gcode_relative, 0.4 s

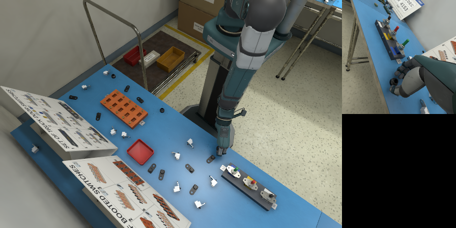R 391 292 22, 0 0 -100, 77 64 0, 30, tips 15 24 124, 23 69 125, 6 69 125. Base. Camera 812 384 870, -38 -37 -85, -72 69 2

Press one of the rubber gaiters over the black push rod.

G91 G1 X0.0 Y0.0 Z0.0 A0.0 B0.0 C0.0 S21.3
M100 (thumb) -0.2 4.2 0.0
M100 (index) 0.1 -4.9 0.0
M100 (middle) 0.0 -3.9 0.0
